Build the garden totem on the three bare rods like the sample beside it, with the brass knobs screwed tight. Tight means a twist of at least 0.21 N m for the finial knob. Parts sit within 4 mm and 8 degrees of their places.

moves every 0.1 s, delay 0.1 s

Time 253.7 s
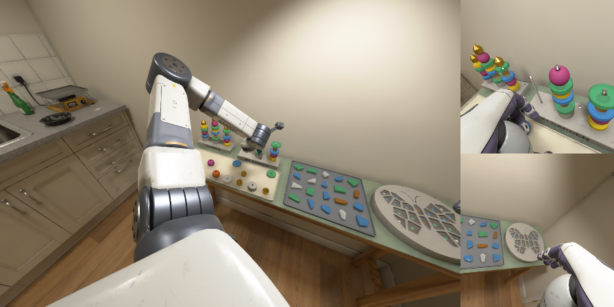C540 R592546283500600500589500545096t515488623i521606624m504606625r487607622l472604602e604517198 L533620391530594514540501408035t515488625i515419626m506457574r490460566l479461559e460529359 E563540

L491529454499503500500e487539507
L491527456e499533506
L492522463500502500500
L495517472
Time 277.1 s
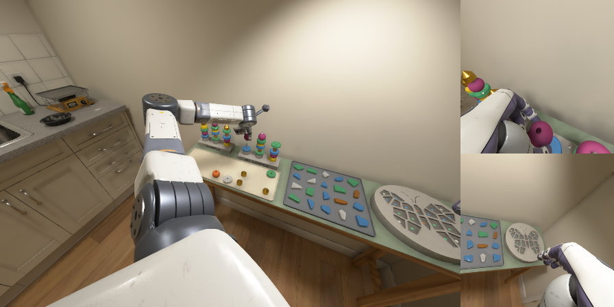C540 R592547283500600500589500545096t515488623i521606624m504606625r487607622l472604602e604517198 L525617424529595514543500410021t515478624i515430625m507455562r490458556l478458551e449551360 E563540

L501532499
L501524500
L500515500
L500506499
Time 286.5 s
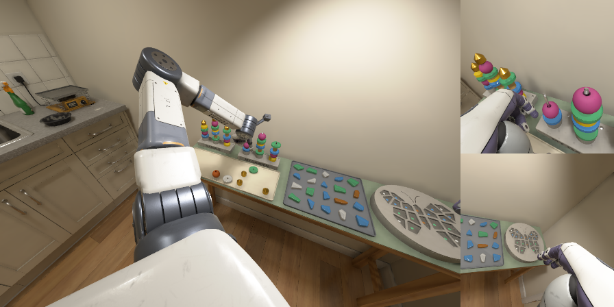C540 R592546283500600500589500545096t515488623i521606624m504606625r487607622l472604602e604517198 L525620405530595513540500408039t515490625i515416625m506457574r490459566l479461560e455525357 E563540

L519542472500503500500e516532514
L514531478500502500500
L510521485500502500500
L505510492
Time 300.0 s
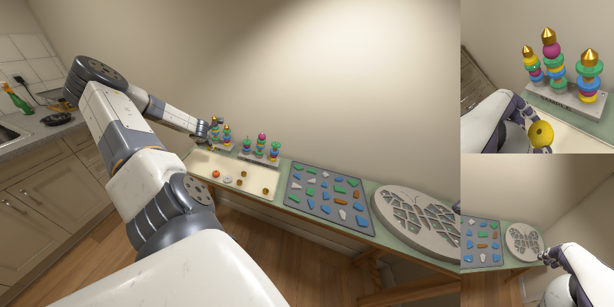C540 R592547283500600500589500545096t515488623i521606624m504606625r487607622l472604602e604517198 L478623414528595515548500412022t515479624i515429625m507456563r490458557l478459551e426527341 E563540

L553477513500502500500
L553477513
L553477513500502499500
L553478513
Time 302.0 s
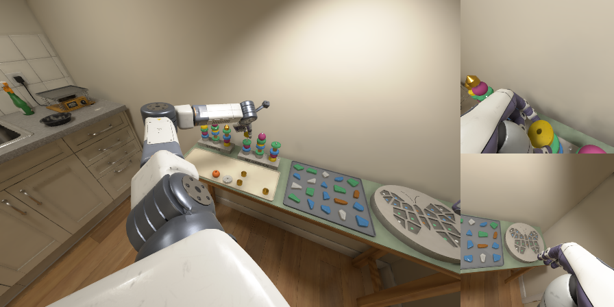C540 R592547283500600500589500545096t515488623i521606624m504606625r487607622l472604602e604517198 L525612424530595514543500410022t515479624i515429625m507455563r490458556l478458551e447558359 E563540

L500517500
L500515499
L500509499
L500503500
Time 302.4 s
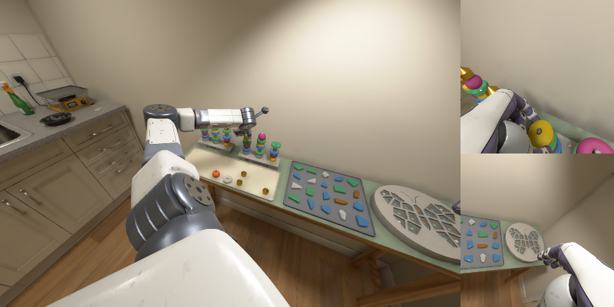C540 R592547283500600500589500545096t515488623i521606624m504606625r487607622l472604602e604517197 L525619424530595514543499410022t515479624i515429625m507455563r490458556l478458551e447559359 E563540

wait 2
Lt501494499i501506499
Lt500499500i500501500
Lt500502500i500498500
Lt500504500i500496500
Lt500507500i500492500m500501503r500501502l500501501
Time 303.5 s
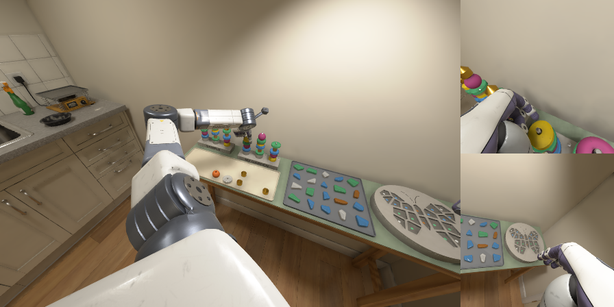C540 R592547283500600500589500545096t515488623i521606624m504606625r487607622l472604602e604517198 L525619424530595514543500410033t515486624i515420626m507456568r490460561l479460555e447559359 E563540

L493500493m499501505r500500502l500500502
L486501484r500500502
L479503473r500500502
L480508464499500503500r500500502l500500502
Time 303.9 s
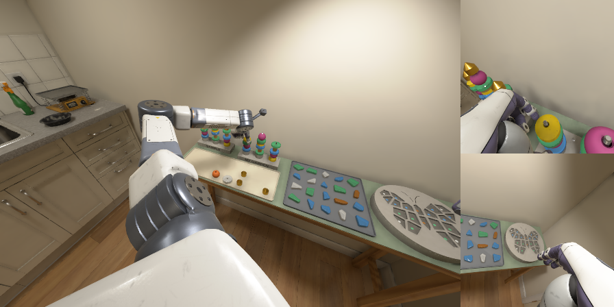C540 R592547283500600500589500545096t515488623i521606624m504606625r487607622l472604602e603517197 L521619420530595514543500410032t515486624i515420626m506457574r490460563l478460557e445555358 E563540

L488515458496500508500r500500502
L499522456494500512500r500500502
L505526456493500514500
L508528457493500514500
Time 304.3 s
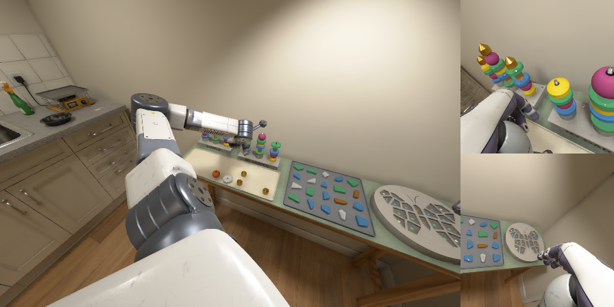C540 R592547283500600500589500545096t515488623i521606624m504606625r487607622l472604602e604517198 L517626404519598509543500410032t515486624i515420626m506457574r490460566l478460559e442550357 E563540

L509526460493500513500l501501501
L507521466494500510500
L505515475496500507500
L502509486498500504500
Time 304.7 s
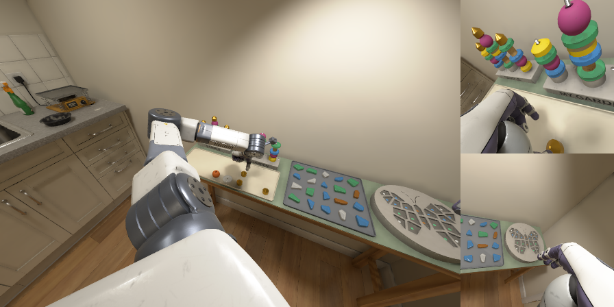C540 R592547283500600500589500545096t515488623i521606624m504606625r487607622l472604602e604517198 L519635388503600501543500410032t515486624i515420626m506457574r490460566l479461560e448563360 E563540

L501504494499500502500
hold
hold
hold
L501505500t500495500i500505500
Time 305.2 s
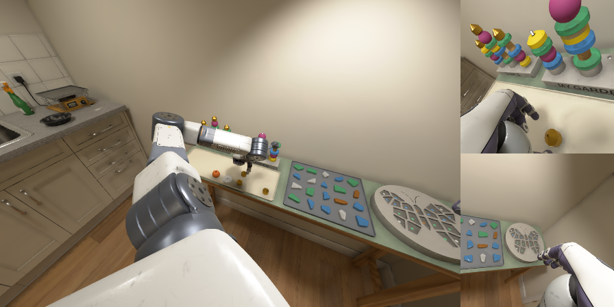C540 R592547283500600500589500545096t515488623i521606624m504606625r487607622l472604602e604517198 L519637386500600500543500410032t515486624i515420626m506457574r490460566l479461560e450566360 E563540

L501511500
L500518500t500499500i500502500
L499522501t501494499i501506499m500500499r500500499l500499499
L499520500t500501500i500501500m500499500r500500499
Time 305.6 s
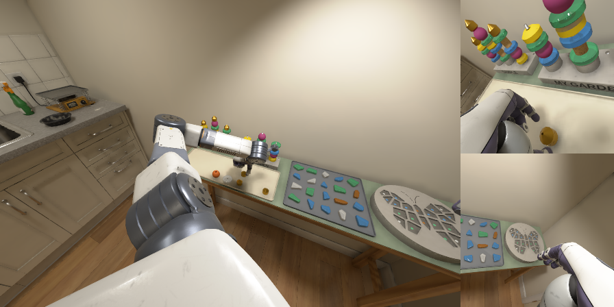C540 R592547283500600500589500545096t515488623i521606624m504606625r487607622l472604602e604517198 L519641386500600500543500410027t515482624i515424626m506457574r490460566l479461560e451568360 E563540

L500514500t500496499i500505499l500500499
L500507500t500501500i500499500r500500501l500500501
Lr500500501
L500500500
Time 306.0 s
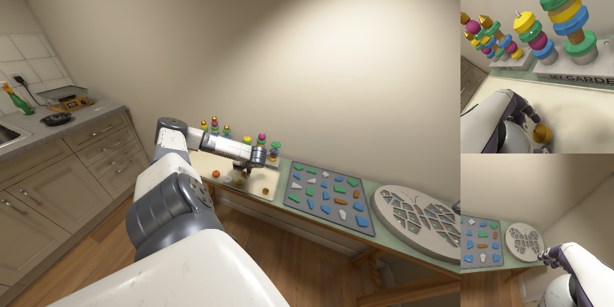C540 R592547283500600500589500545096t515488623i521606624m504606625r487607622l472604602e604517197 L519647386500600500543500410023t515480624i516427625m506456574r490460566l479461559e452570360 E563540

Li499500500
hold
Lt500496500i500504500
Li500504500
Lt500496500i500504500
Lt500497500i500504500
Lt500497500i500504500
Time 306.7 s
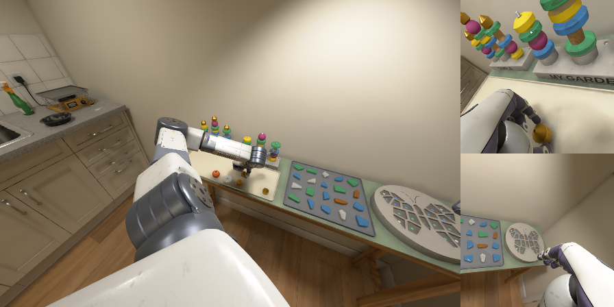C540 R592547283500600500589500545096t515488623i521606624m504606625r487607622l472604602e604517198 L519646386500600500543500410019t515476624i515430625m506456574r490460566l479461560e452570360 E563540

Lt500497500i500504500
Lt500497500i500504500
Lt500500501i500504500
Lt500497499i500504499r500500499l500500499
Lt501492498i501508498m500500498r500500497l500500498
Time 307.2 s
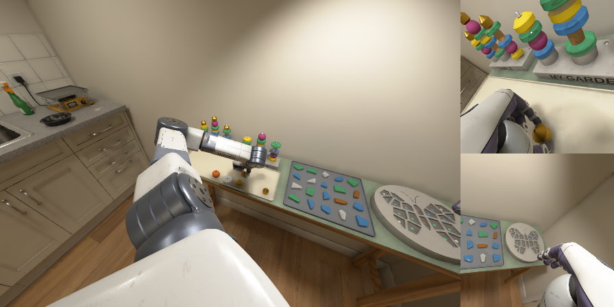C540 R592547283500600500589500545096t515488623i521606624m504606625r487607622l472604602e604517198 L519646386500600500543500410015t515475624i515433626m506456574r490460566l479461560e452570360 E563540

Lt501487497i501511497m500500497l501500497
Lr500500497
L500496500t500487497i501512497m500500497r500500497l501499497
L500490500m500500497r500500497
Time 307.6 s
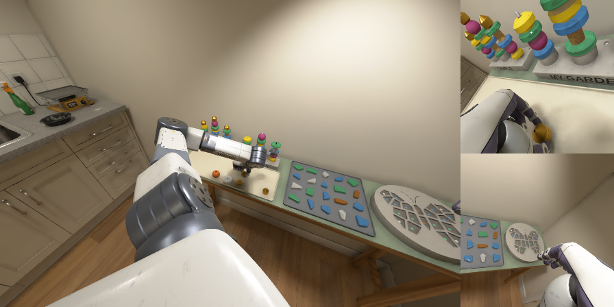C540 R592547283500600500589500545096t515488623i521606624m504606625r487607622l472604602e604517198 L519646386500600500543500410013t515473624i515434625m506456571r490460563l479461557e452570360 E563540

L501479506m500500497r500500497l500500498
L502468514t501488497m500500497r500500497l500500498
L503461523
L504458530m500500497r500499497l500499498
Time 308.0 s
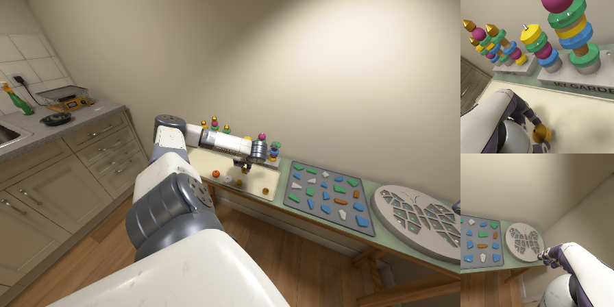C540 R592547283500600500589500545096t515488623i521606624m504606625r487607622l472604602e604517197 L520639388500600500543500410013t515473624i515434625m506456568r490460560l479460554e451567360 E563540

L505459534
L505459536m500500497l500499498
L505460536
L505460536m500499498r499499499
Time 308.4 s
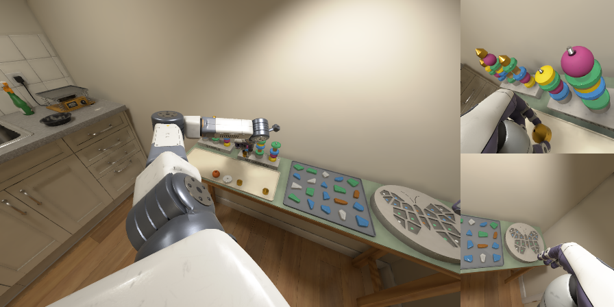C540 R592547283500600500589500545096t515488623i521606624m504606625r487607622l472604602e604517197 L522623401500600500543500410013t515473624i515434625m506456565r490459557l478459552e451565361 E563540

L506465538
L506474541
L506486538r500498499
L504495529
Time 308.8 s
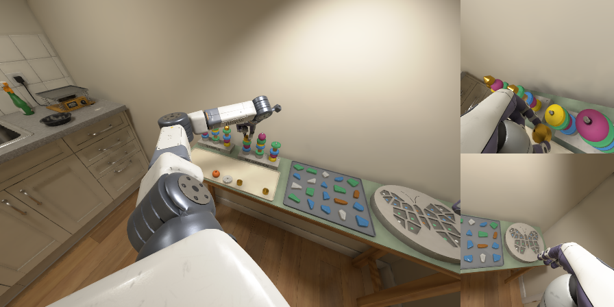C540 R592547283500600500589500545096t515488623i521606624m504606625r487607622l472604602e604517198 L524609416500600499543499410013t515473624i515434625m506455563r490458556l478458551e458568362 E563540

L502499517
L501500507
hold
L500500500
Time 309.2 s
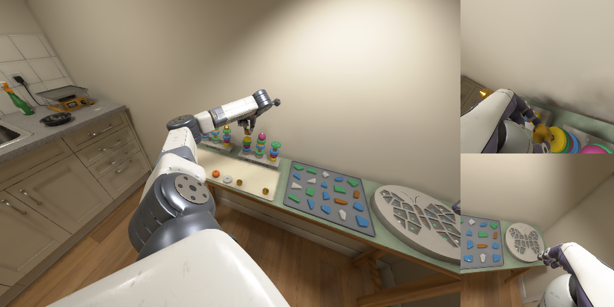C540 R592547283500600500589500545096t515488623i521606624m504606625r487607622l472604602e604517197 L525607425500600500543500410013t515473624i515434625m506455563r490457556l478458551e463570363 E563540

hold
hold
L500503500
L500505499
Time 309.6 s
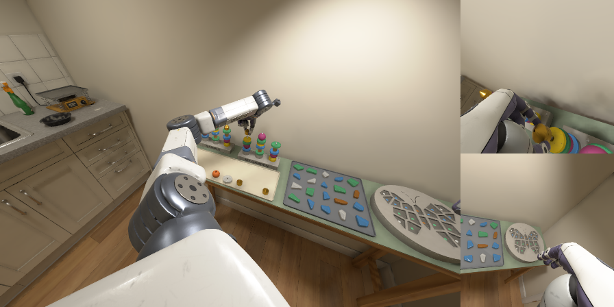C540 R592547283500600500589500545096t515488623i521606624m504606625r487607622l472604602e604517197 L525608425500600500543500410013t515473624i515434625m506455563r490457556l478458551e463570363 E563540

L500506499
L501506499
L500506500
L500506500
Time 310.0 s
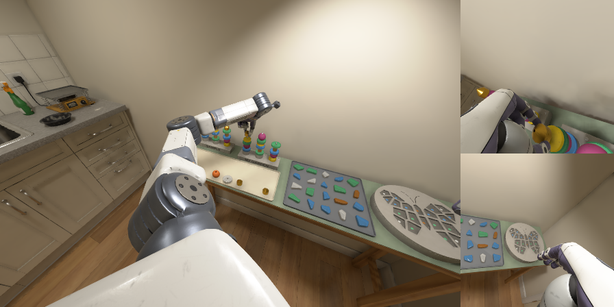C540 R592547283500600500589500545096t515488623i521606624m504606625r487607622l472604602e604517197 L525610424500600500543500410013t515473624i515434625m506455563r490457556l478458551e463571363 E563540

L500505500
L500504500
hold
hold
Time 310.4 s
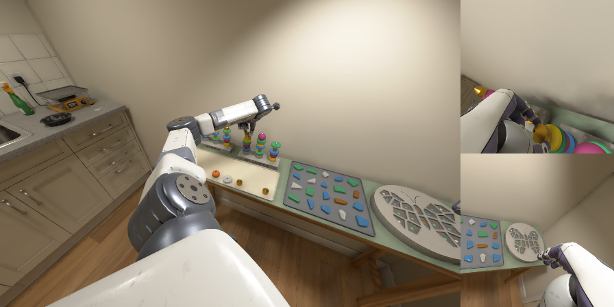C540 R592547283500600500589500545096t515488623i521606624m504606625r487607622l472604602e604517198 L525612425500600500543500410013t515473624i515435625m506455563r490457556l478458551e462571363 E563540

hold
Lt500493498i501506498m500500501r500500501l500500501
Lt500504500i500496500m500500502r500501502l500501502
Lt500505500i500495500m500500503r500501502
Lr500501502l501501502
L500501500m500500502r500500502
L500500500m500500502l501500502
